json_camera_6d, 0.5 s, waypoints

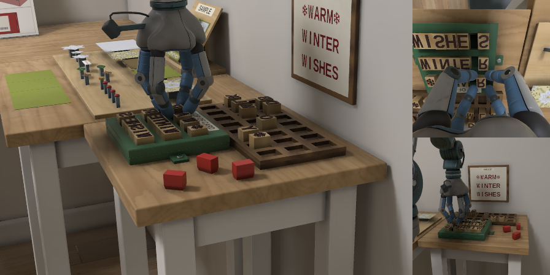R -52 -56 1068, 4 94 33, 42 -31 85, 30, tips 0 -24 158, 24 0 158, 0 24 158, -24 0 158. Base. Camera 337, -4 -94 -33
{"arm": {"position": [-0.052, -0.056, 1.068], "rotation": [-0.907, -0.101, 0.409, 0.419, -0.314, 0.852], "gripper": 0.030, "thumb": [0.000, -0.024, 0.158], "index": [0.024, 0.000, 0.158], "middle": [0.000, 0.024, 0.158], "ring": [-0.024, 0.000, 0.158]}, "base": [0.000, 0.000, 0.000]}

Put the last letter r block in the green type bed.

{"arm": {"position": [-0.052, -0.056, 1.068], "rotation": [-0.907, -0.100, 0.409, 0.419, -0.314, 0.852], "gripper": 0.035, "thumb": [0.000, -0.027, 0.158], "index": [0.027, 0.000, 0.157], "middle": [0.000, 0.027, 0.156], "ring": [-0.027, 0.000, 0.157]}, "base": [0.000, 0.000, -0.001]}
